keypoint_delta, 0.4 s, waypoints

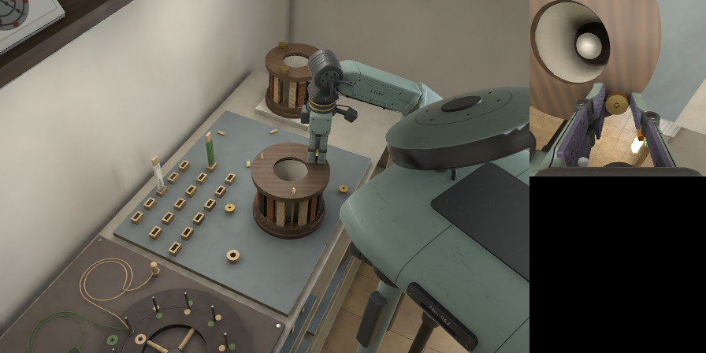R 132 857 918, 0 100 0, 12 0 99, 32. Base. Camera 1916, 0 72 70, 100 0 0

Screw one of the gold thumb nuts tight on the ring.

R501500499500500518499499484 B500500500
